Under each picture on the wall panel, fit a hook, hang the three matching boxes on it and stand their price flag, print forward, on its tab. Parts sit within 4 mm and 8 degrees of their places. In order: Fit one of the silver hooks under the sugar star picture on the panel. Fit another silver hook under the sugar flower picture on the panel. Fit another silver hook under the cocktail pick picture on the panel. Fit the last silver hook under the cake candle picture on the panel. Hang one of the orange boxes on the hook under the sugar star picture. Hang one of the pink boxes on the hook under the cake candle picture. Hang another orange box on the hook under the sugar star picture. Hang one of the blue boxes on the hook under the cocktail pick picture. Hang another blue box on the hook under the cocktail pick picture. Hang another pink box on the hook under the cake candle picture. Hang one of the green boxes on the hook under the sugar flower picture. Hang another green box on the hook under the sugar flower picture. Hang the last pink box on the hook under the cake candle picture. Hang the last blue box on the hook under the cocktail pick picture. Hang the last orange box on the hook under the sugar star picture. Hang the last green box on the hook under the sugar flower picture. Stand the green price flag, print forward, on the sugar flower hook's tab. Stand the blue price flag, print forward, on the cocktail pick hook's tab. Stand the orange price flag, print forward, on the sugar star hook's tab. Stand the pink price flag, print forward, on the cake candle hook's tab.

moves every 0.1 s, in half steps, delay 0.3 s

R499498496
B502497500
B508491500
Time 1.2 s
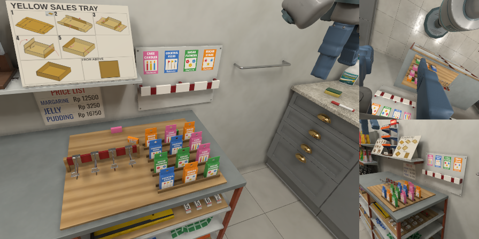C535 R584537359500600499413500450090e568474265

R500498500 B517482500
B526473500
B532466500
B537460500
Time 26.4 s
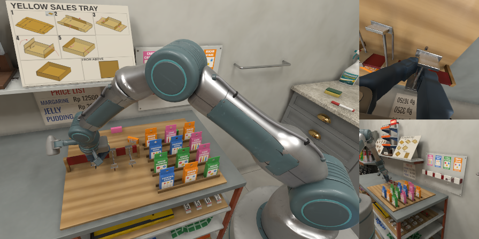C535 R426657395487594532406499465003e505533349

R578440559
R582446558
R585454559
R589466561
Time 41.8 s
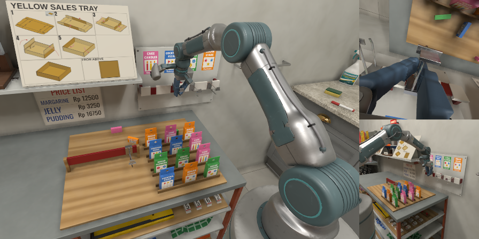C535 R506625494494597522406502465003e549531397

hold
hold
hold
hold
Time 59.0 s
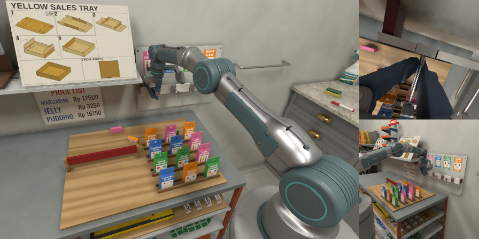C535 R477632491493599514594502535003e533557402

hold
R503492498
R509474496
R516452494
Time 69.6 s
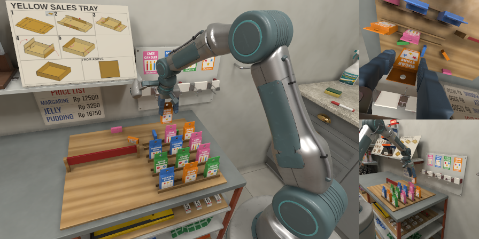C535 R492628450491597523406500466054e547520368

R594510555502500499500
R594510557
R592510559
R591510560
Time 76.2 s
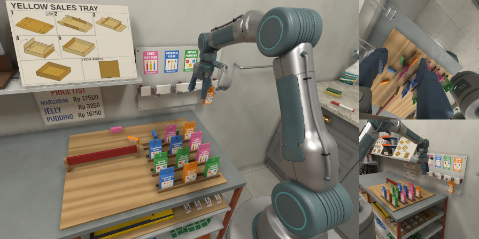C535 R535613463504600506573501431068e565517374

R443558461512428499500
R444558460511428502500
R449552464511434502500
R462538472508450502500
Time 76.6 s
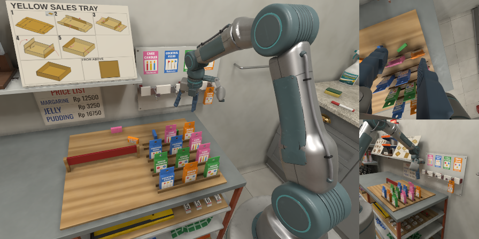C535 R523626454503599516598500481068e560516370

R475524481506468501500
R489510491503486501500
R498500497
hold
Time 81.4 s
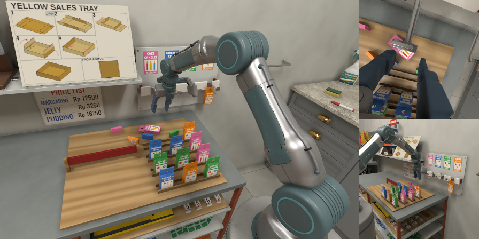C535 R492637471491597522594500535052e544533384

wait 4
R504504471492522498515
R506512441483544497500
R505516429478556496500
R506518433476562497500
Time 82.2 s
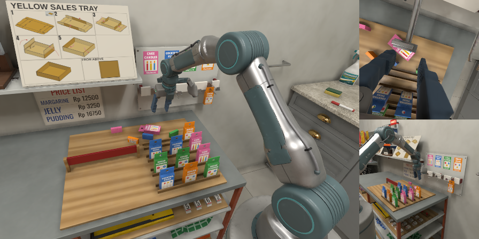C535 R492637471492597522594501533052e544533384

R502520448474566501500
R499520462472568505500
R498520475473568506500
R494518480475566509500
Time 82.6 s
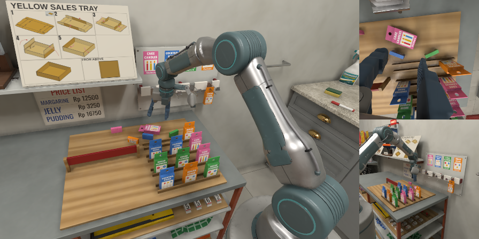C535 R493641457500600508599501490067e542533382

R490518485477566516500
R489518491479566519500
R486520497482566519500
R479522502483566521500
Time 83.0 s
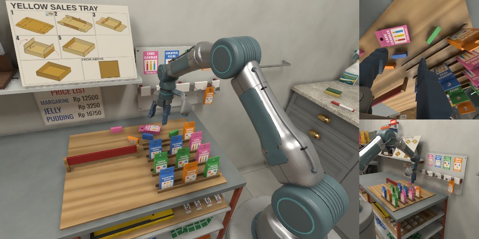C535 R491646452493599490581499442067e541537386

R471526510487566523500
R464532522490566524500
R455536533493562526500
R450540541497558524500
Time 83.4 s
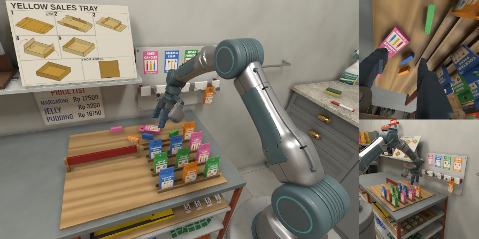C535 R487651452472595485543499410067e545539390

R460530534499544517500
R475518519502526511500
R488504508502512506500
hold
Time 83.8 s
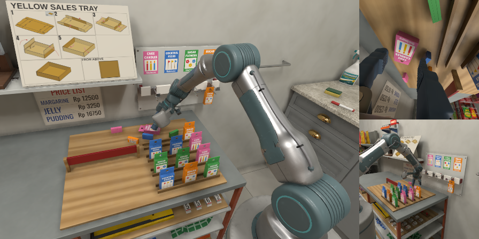C535 R478658458454589496503498400067e545543393

hold
R502498499
hold
hold
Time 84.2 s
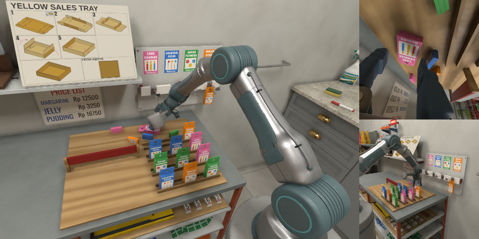C535 R475661461450587503490497400067e544545394

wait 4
R493516500503500501500
R482534502504498502500
R481536503
R487526506
R493514504
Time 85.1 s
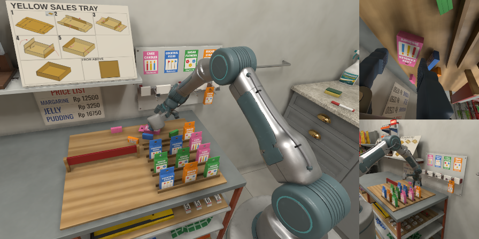C535 R474664461450586503491499400067e543546395

R498506501
hold
hold
R502498499500500500485
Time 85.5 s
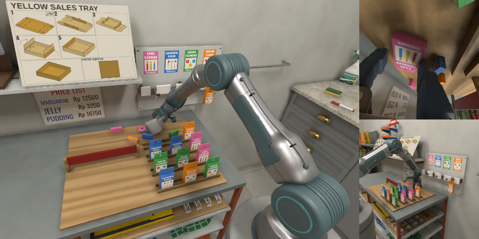C535 R471670463449586503492499400067e541552397

hold
hold
R501496497
R501492497
R505468497
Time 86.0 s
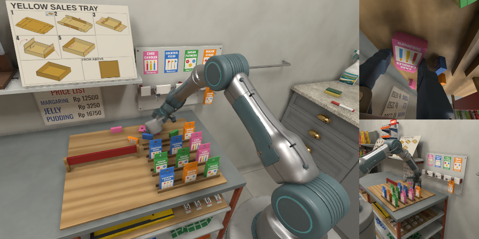C535 R471670463449586503492499400053e541552397

R516440494
R537428480502504499500
R550432459501508497500
R517446436498518494500
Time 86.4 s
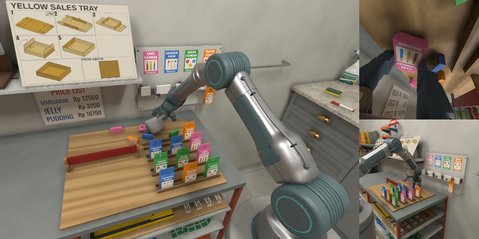C535 R471666463449586504492499400053e541550396

R476462417498526489500
R449474406497528485500
R446474406496530486500
R449472406494530487500
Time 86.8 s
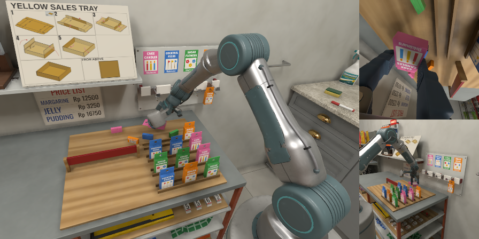C535 R477653453452588508482499402053e546535387

R451470405494530487500
R449470406495530489500
R451474405493532490500
R454482406493532493500
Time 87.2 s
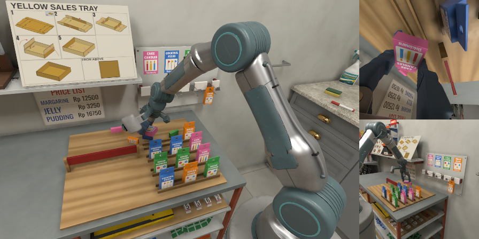C535 R466648435463592515463500407053e539526371

R455490405494532494500
R458498401497532499500
R459506400501532502500
R463518402503530505500
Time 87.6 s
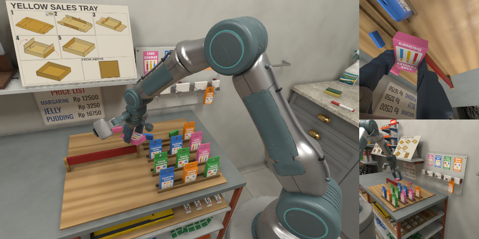C535 R455643415474595518442500418053e533523358

R466526402506530508500
R470536405508530509500
R474542407511530509500
R475546409514530510500
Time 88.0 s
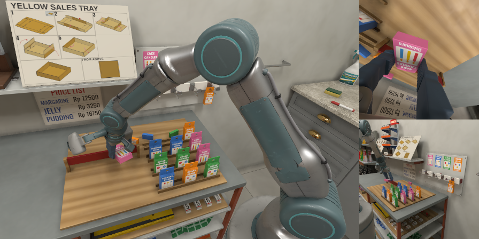C535 R444646391479594526423501436053e526523347

R477546412514528510500
R479544425513524508500
R487542444512518507500
R494538470505510504500
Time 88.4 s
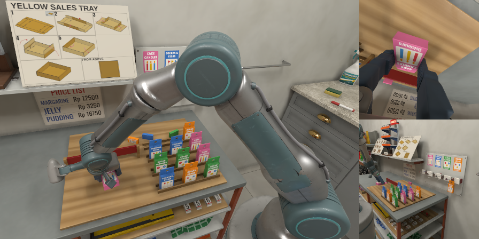C535 R438656371481590539411501455053e517527335

R501530490501504502500
R503516501
hold
hold
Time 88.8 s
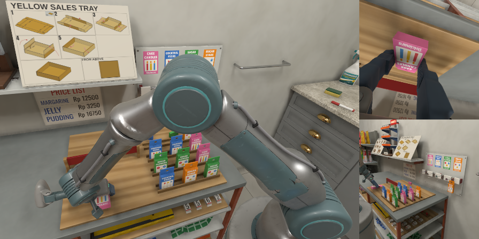C535 R435664361483586547406500465053e508535326

hold
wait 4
R504506499498500501500
R506516501
R506512501
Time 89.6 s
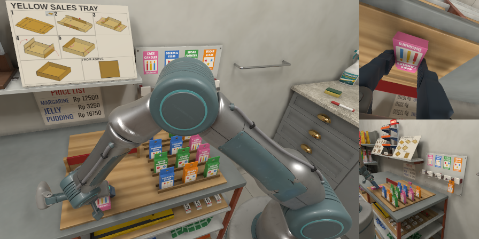C535 R435667361483586547406500465053e507537326

hold
hold
hold
R502498499
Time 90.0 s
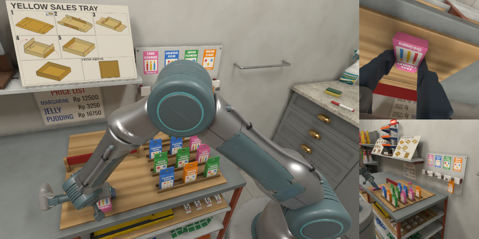C535 R435669362482587547406500465053e506538326

R502498499500500500511
hold
hold
hold
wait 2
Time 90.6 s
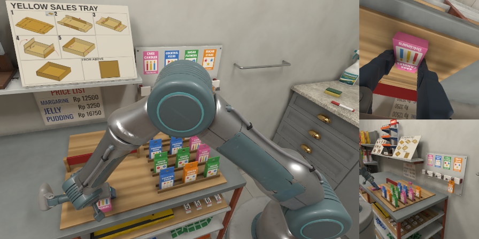C535 R435669361482587547406500465053e506538326

R503484493
R503460483
R504448478494500499500
R507456481487500494500
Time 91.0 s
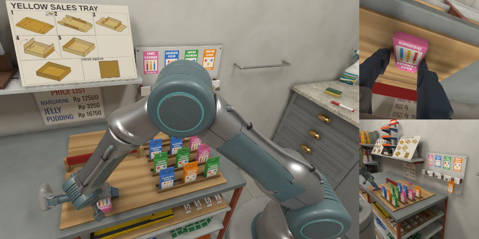C535 R435669361483587547406500465064e506538326

R506474491477500491504
R503490498471500488500
R500498500467500486500
R500500500465500487500
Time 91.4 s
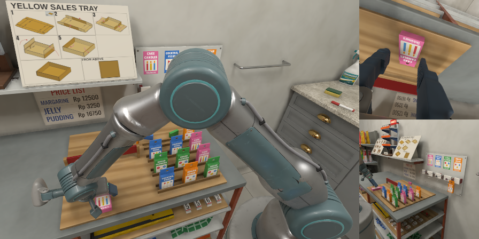C535 R436660357485590541406500465064e510533325

R502500499463500488500
R502500499465500487500
R500500500465500487500
R500500500465500487500
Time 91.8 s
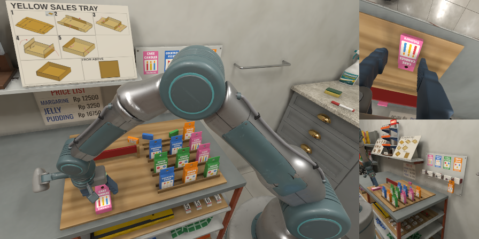C535 R436660357494598517406500465068e511533332

R503498501463498488500
R503500501465498487500
R500500500464500486500
R500498500464500486500
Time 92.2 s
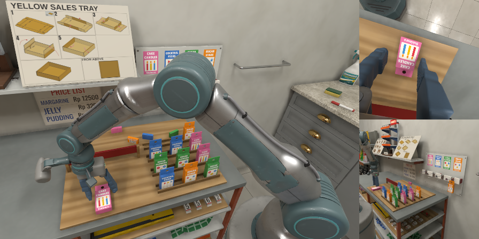C535 R435661358503600491406500465068e508539341

R501498502465500487500
R503496501465500487500
R502496499465500487500
R501496502465500487500
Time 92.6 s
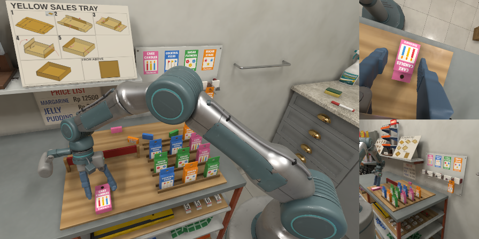C535 R435661358513593465406500465068e503549350

R501496502468500488500
R502498503472500490500
R503498501478500493500
hold
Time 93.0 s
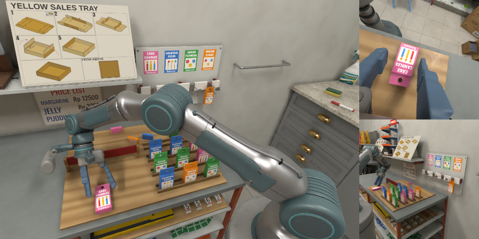C535 R434661358522579443406500465068e499564358

hold
hold
hold
hold
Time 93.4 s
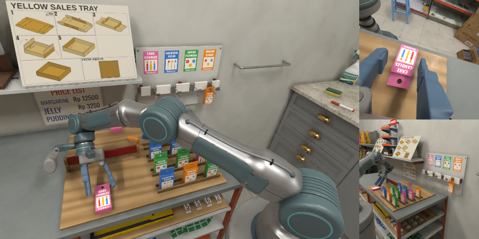C535 R434661359525571434406500465068e497576363

hold
hold
R503496498
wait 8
R504496499
hold
hold
hold
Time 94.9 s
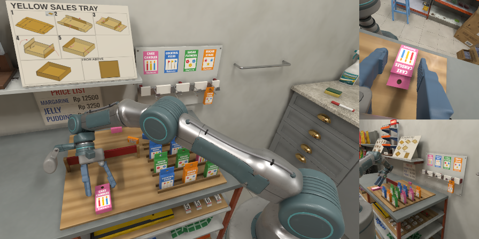C535 R434661359525571434406500465068e497576363

R511514488
R517530479503502501500
R519530478
R516522484
R512514492
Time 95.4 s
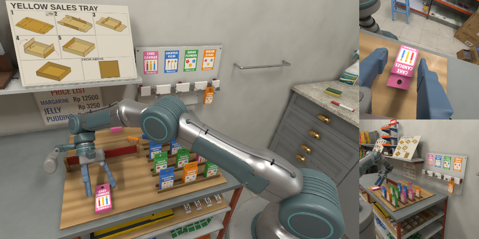C535 R435661359525571434406500465068e497575363

R507506496
hold
hold
R504496499501500502485
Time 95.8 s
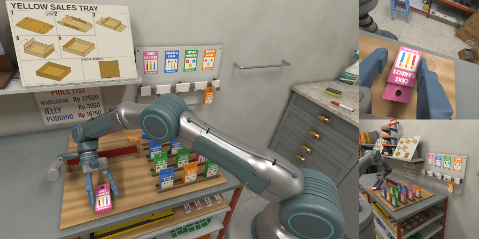C535 R438668354524572434406500466068e497573361

hold
R503496498500500500500
hold
R503492501
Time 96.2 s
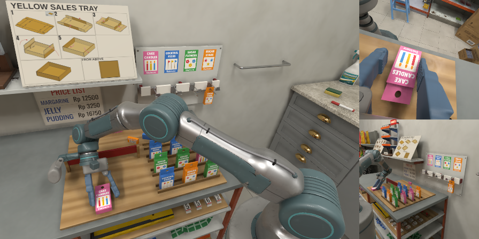C535 R438668354524572435406500466068e497573361

R504472502503500501500
R506454506507504503500
R510460515517508508500
R515480529527512508500
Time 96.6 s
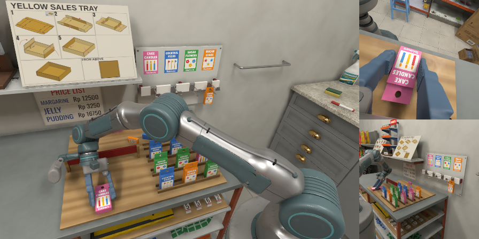C535 R438668354524572435406500466053e497572361

R515492533533514509500
R513496534533516509500
R513496534533516509500
R516496535534514508500
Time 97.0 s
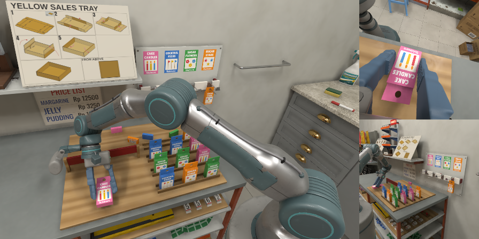C535 R440661358517580443404500471053e502559360

R516494535535514505500
R516494535535516505500
R516494535534516504500
R516494535536514503500
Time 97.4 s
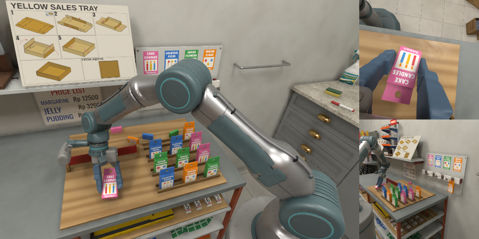C535 R442661365506592462402499482053e509545356

R516494535534514501500
R518494534534514501500
R519492535536516500500
R518492534535516498500
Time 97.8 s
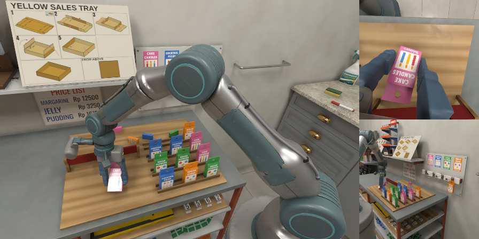C535 R445661373500599487400500494053e514536351

R516492535535514498500
R519494535537514497500
R521492534535516495500
R519490535534516494500
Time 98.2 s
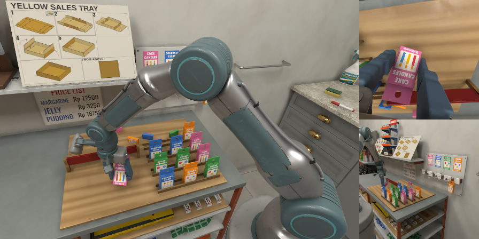C535 R449660381500599512400500505053e516532347

R520492537534516494500
R522492536534516494500
R522492533535516491500
R522490533535514491500
